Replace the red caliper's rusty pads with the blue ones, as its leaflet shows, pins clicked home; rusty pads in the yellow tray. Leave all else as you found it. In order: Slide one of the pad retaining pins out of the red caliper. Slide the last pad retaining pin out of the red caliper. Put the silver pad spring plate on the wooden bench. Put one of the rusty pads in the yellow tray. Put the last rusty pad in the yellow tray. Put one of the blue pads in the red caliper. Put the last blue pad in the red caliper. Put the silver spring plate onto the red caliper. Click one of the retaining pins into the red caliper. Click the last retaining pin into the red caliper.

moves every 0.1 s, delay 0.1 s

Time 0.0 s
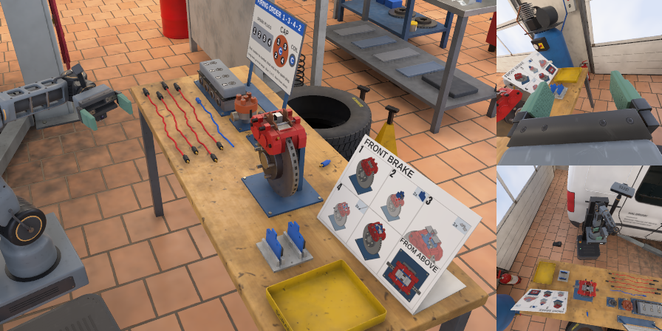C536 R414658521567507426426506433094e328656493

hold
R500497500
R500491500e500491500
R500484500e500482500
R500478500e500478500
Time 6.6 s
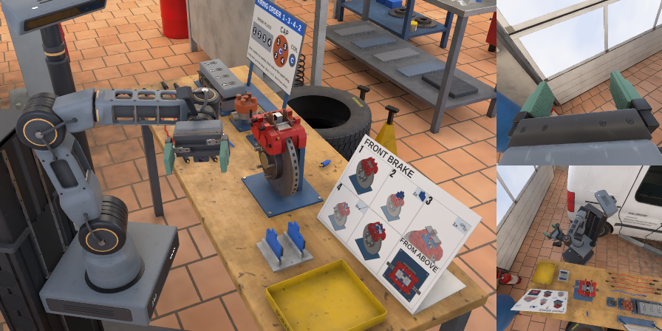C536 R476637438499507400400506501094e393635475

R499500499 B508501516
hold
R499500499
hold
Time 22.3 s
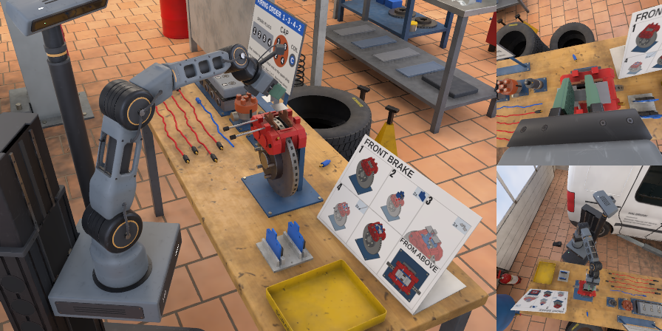C536 R523667573570565530539501408021e431637497

R456508514
R454513515
R455514514
R457519513
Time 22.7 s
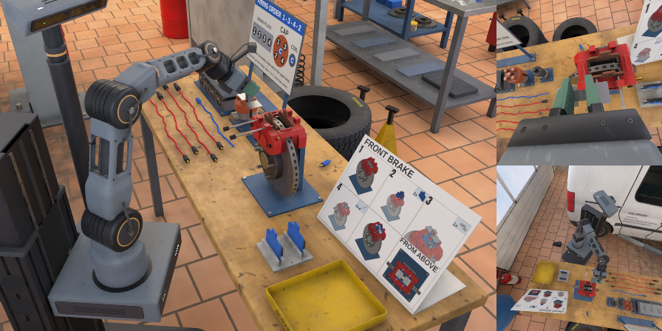C536 R504671580570565530539500408021e425635494

R459524513
R463531511
R468536508
R474542506
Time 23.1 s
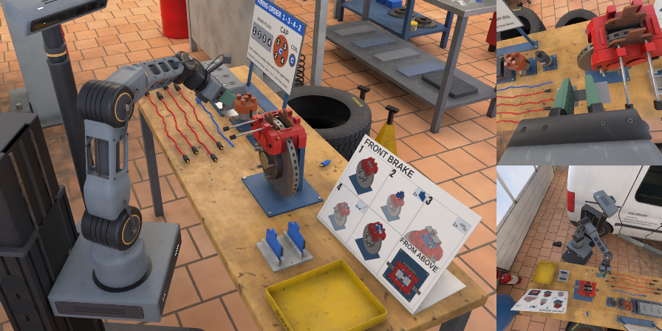C536 R487683586569566530539500408021e421635494

R481545504
R488548501499500501500
R492549499
R494549499
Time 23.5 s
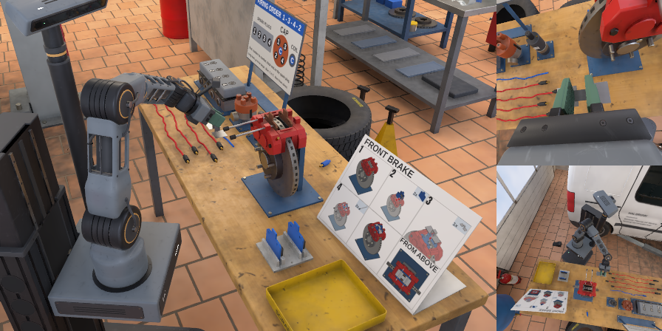C536 R479703588569566529539500408021e421636499

R495549498
R496549498
R496549498
R495549498
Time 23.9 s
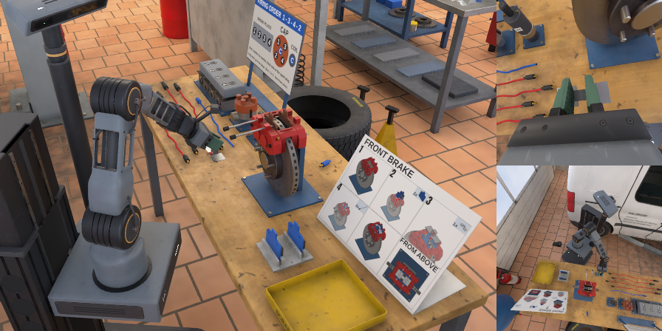C536 R477725587569566529539500408021e423639508

R495547498
R497541498
R499533499
R499526499
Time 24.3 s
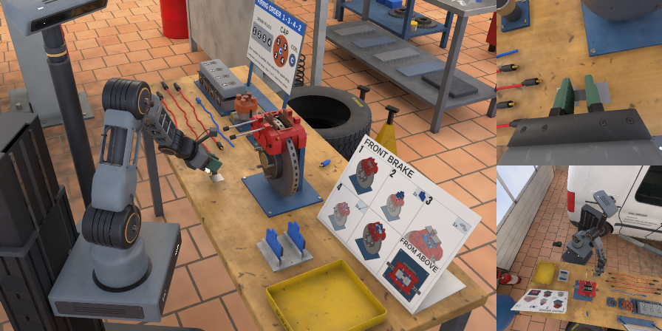C536 R475745587569567529539500408021e426646520

R499519500500500501521
R500510500
hold
R500500499
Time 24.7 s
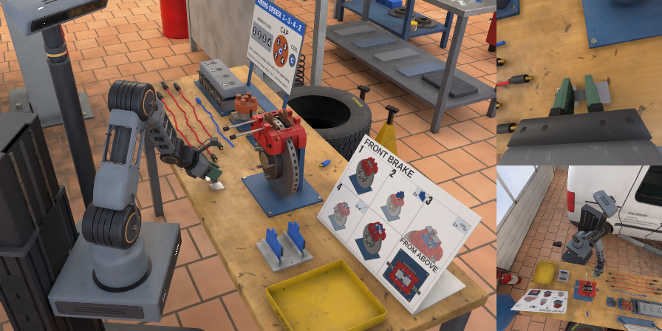C536 R475752587568567529539500408021e427650525

hold
hold
hold
hold
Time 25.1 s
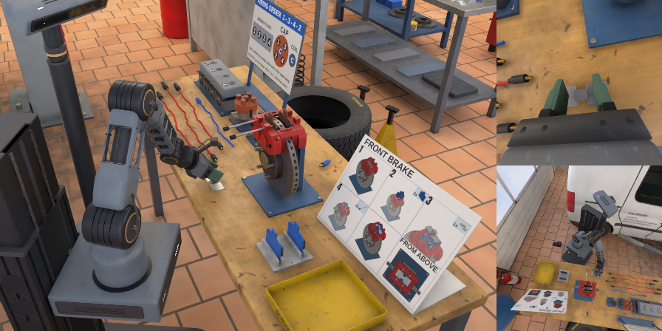C536 R475752587568567529539500408042e427650525

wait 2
R500486500
R500472500
R500462499501500499500
R502456499501500499506
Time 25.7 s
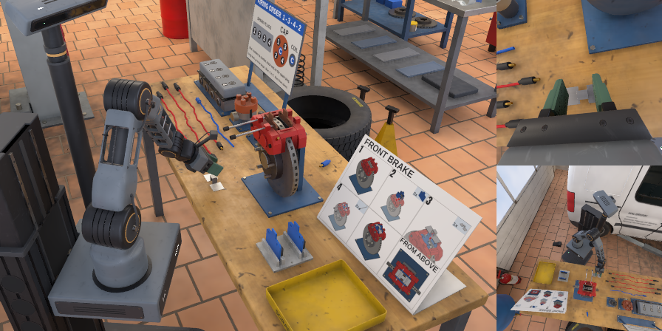C536 R475744587568567529539500408042e426647521

R503451498500500499500
R505448498500500498500
R505446498501500498500
R505446498501500498500
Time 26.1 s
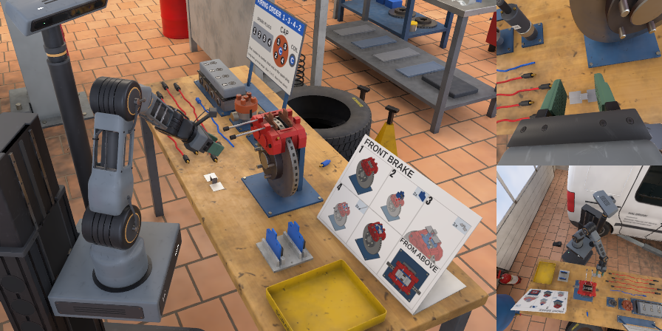C536 R477721586570565530540500408048e423639508

R505448498
R507448498501500498500
R512449496501500497500
R518451493501500497500
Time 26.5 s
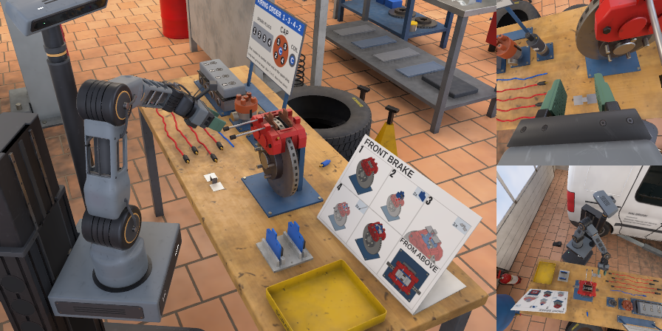C536 R479698584572562531540501408048e420635496

R527458490501500498500
R536464487501501498500
R543473485501501497500
R547482484501500497500
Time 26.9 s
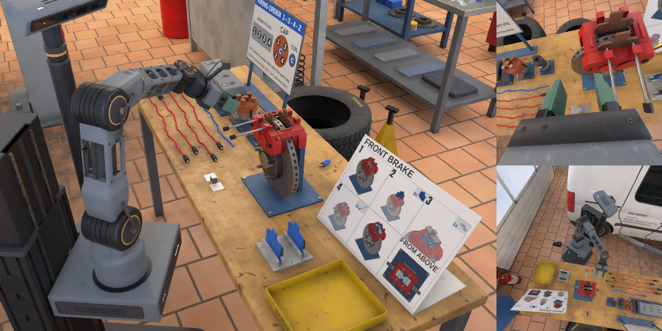C536 R493680579574559532539500408048e419634489

R548490483501500498500
R548496483501500498500
R542505486501500498500
R532514490
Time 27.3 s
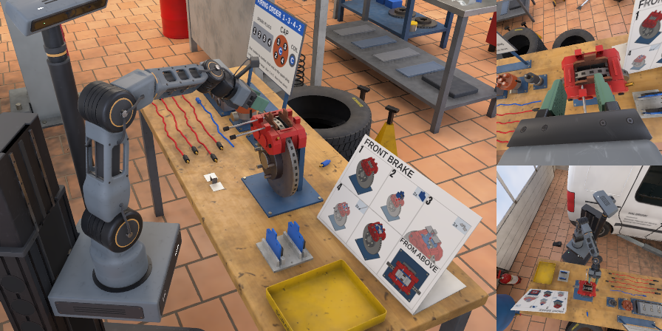C536 R513676571576557533539500408048e422634489

R519519495501500499500
R507519499
R501512501
R500504501
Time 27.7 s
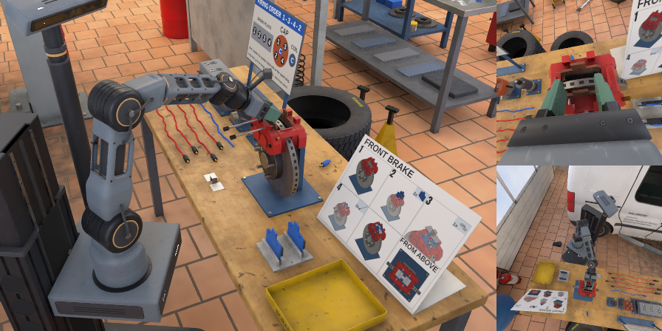C536 R521684569576556533540500408048e427635492

hold
R500500499500500500460
R500500499500500500460
R500500500500500500460
hold
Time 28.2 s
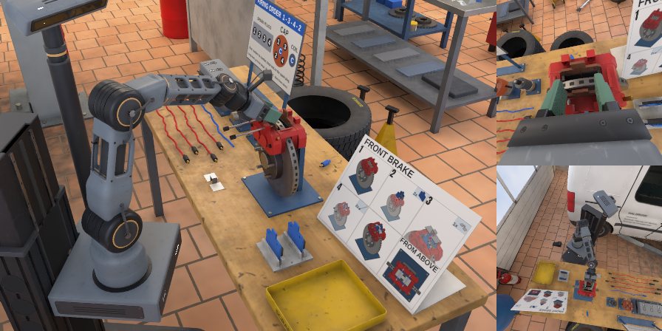C536 R521684569576556533540501408048e427635492

hold
R500500500500500500461
hold
hold
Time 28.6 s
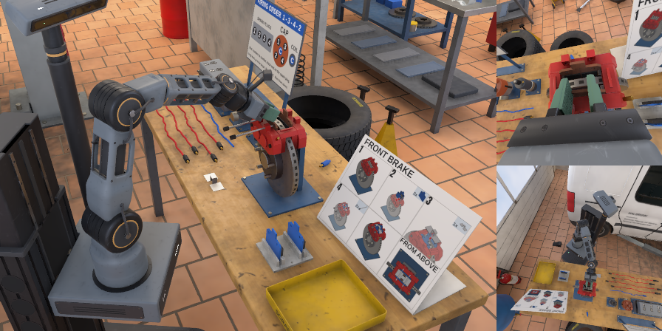C536 R521684569576556533539500408026e427635492

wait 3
R500500500
hold
hold
R500487500
R499473500
R499463500
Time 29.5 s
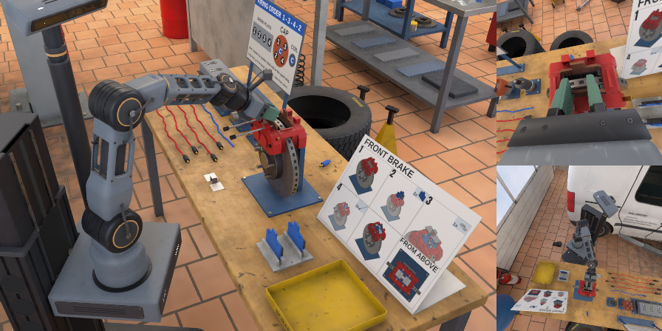C536 R521683569576556533539500408026e427635492

R499462499
R500459496500501500500
R502462489500503501500
R509478473499506502500
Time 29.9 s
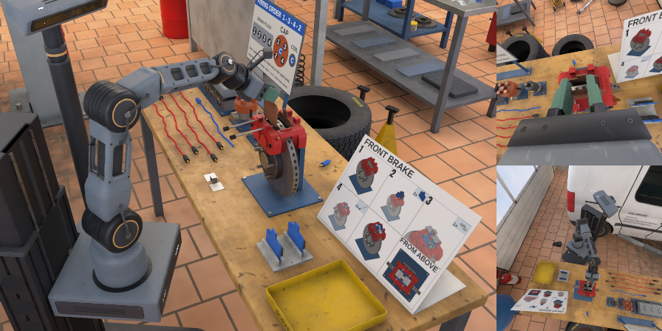C536 R520666568576556532539500408026e425634490

R514495457499510503500
R516503449499513504500
R515508449498513505500
R515510449499513505500
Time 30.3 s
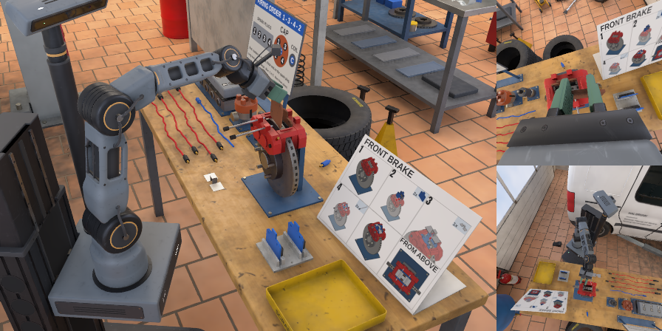C536 R525661551577560521526501403026e422634486

R515511448499513504500
R514512448499513504500
R513515449499514505500
R511519450499514505500
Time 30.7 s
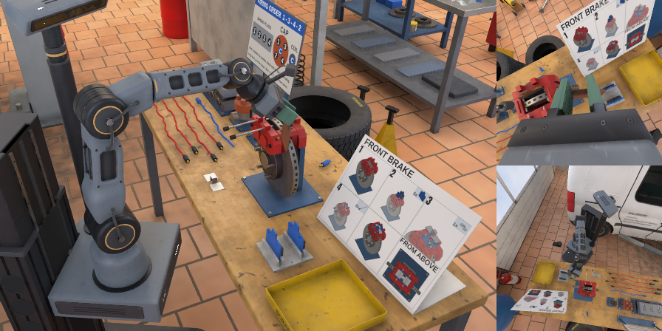C536 R531666528575566505507501400026e421633482

R510521451500513505500
R509524452500514505500
R508528453500514505500
R506531455500513505500
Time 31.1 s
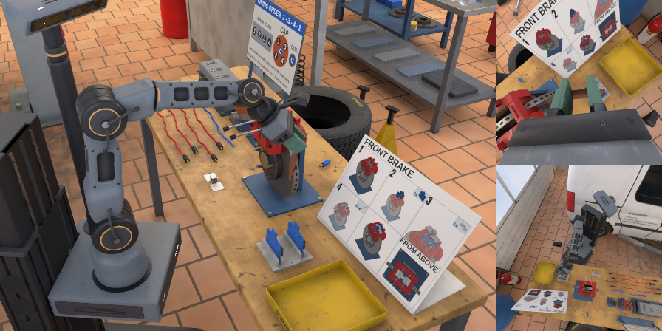C536 R535675506569572490486501401026e421633481

R504533456501513505500
R503533458501513505500
R503534459501513505500
R503534459501513504500
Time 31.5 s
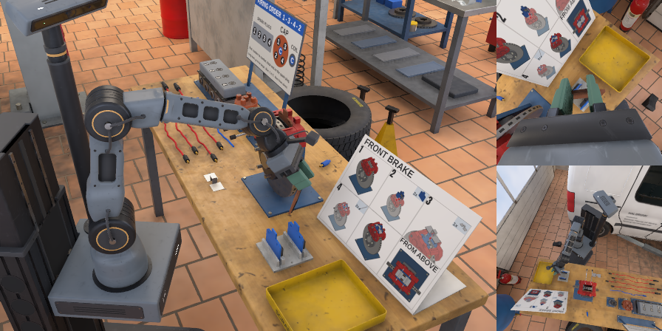C536 R537690486560577479466500406026e425634481

R503534459502513504500
R503534459502513504500
R504534459502513505500
R503534460502513504500
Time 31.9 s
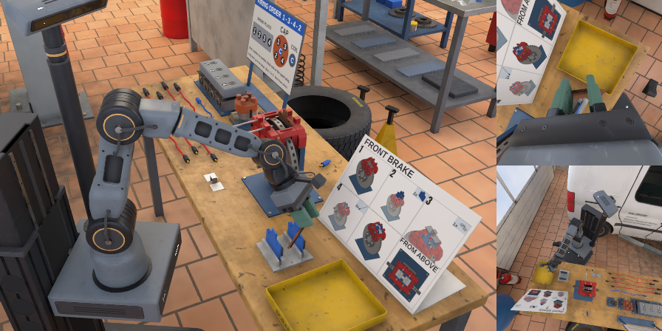C536 R538705468550581470448501414026e434635480

R503534460502513504500
R503531463502512504500
R503527467503511503500
R502519477502507502500
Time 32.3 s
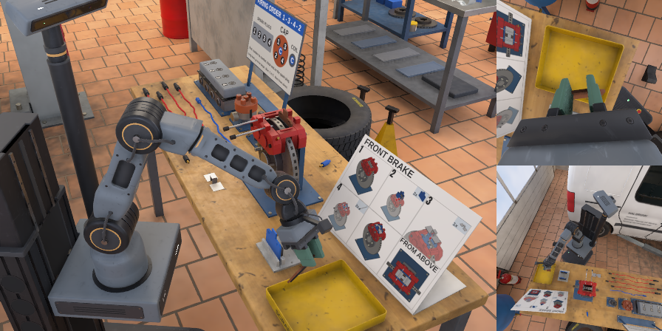C536 R539720450539585465433500426026e445639476

R501511487501504501500
R500505494
R500501498500501500500
hold
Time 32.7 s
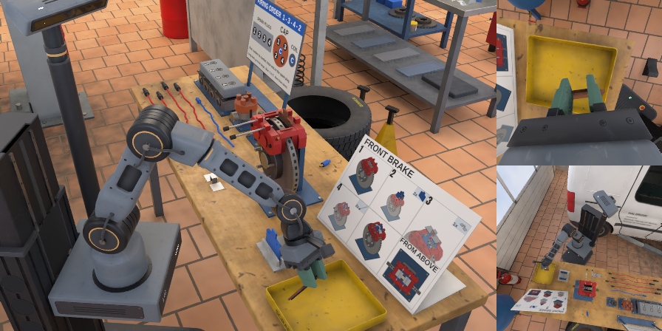C536 R539727442534587464427500431026e450642473

hold
hold
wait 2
R499510500500500500505
R499522499
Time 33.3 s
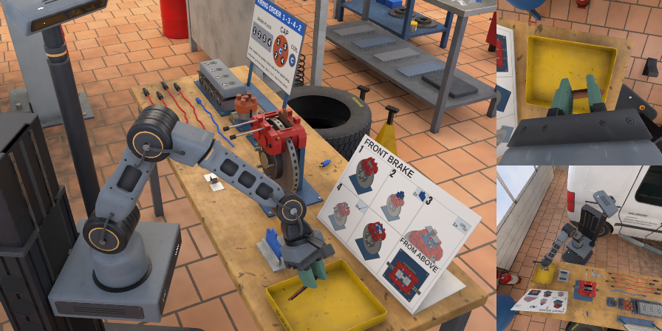C536 R539727442534587464427500432026e450642473

R500528498500501500500
R500527497
R505522494499501499500
R510517489497500498500
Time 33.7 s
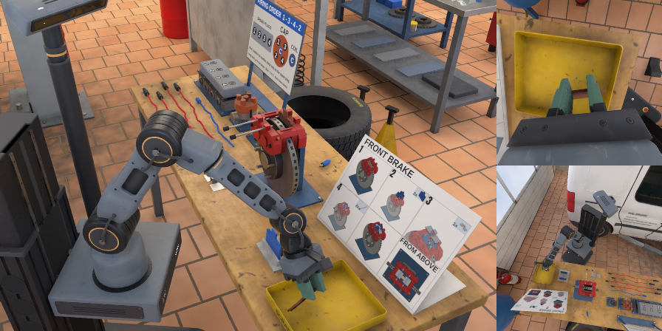C536 R539738442534587463426500432026e455645472

R512515487497500497500
R511517487496500497500
R510520489496500497500
R508520491496500496500
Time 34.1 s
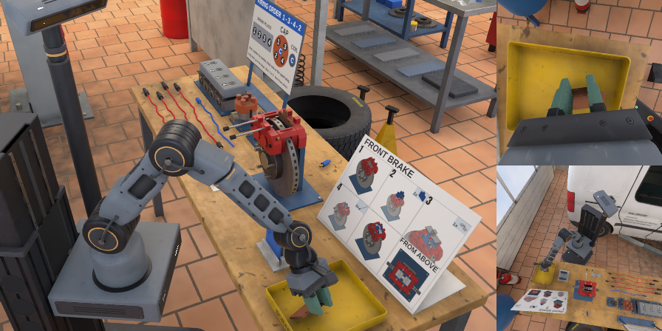C536 R544745436537583459426500433025e462650470

R506520493496500497500
R505518495496500497520
R502511497
hold
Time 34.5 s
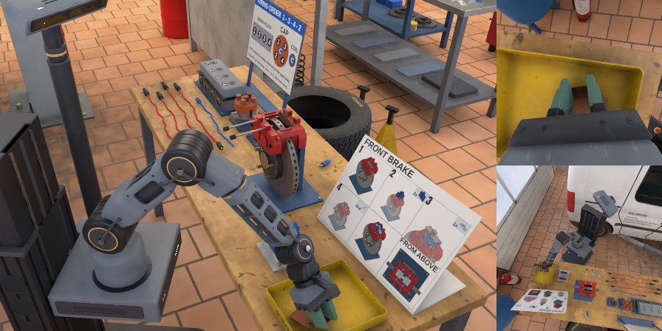C536 R547753433541579455426500433026e468655468

R500501500
hold
hold
hold
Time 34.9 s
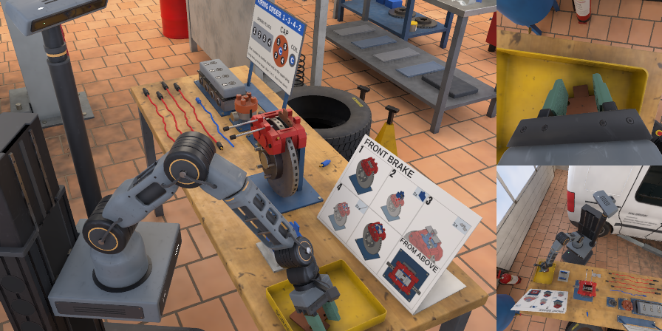C536 R547755433541579454426500433046e468655468

hold
R500487500
R499474501
R497466505500498500500
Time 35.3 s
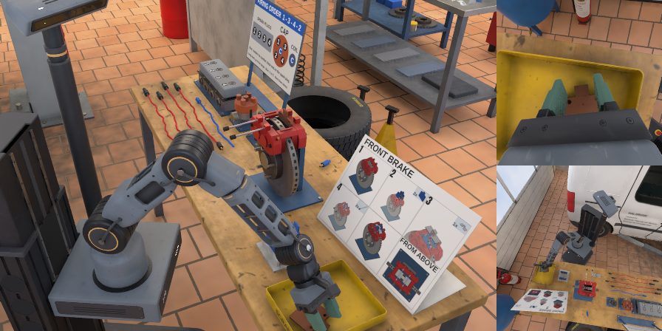C536 R547750433541579454426500433046e467654468

R497464512500496500503
R494464524499493499500
R492467534498490498500
R491470539498489498500
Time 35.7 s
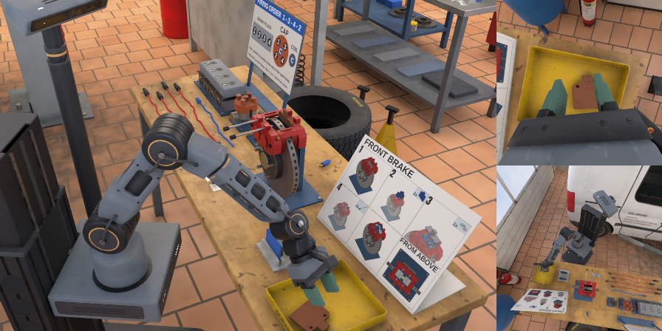C536 R545735441546578457432500427048e457646472

R491471540498489498500
R491471540499489498500
R490470541499489498500
R490471541499489498500
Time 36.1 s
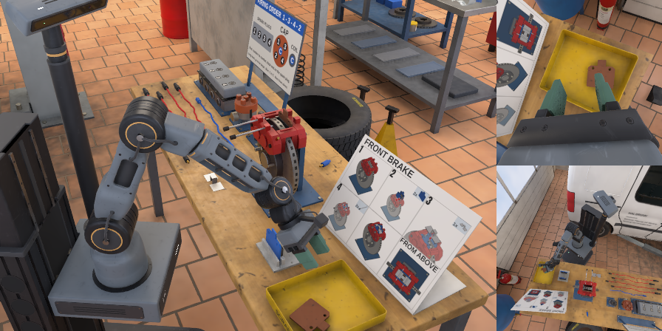C536 R542721459556575464445500416049e444639478

R491470542499488497500
R491470541499488497500
R490471541499488498500
R490471542499488498500
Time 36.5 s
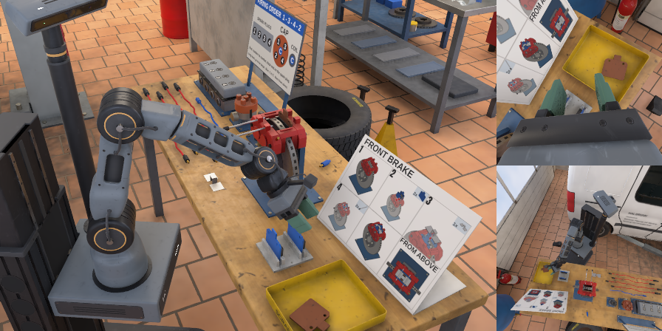C536 R538708477565571473461500408049e432635481

R491470542500488497500
R491469542500488497500
R490470542500489497500
R491471543500488497500
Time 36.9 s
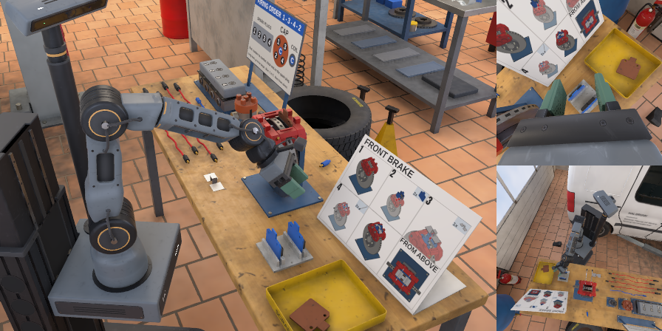C536 R534694496571568484478500402049e422633481

R492474544500488498500
R493476546500488497500
R494479547500488497500
R495482549500488497500
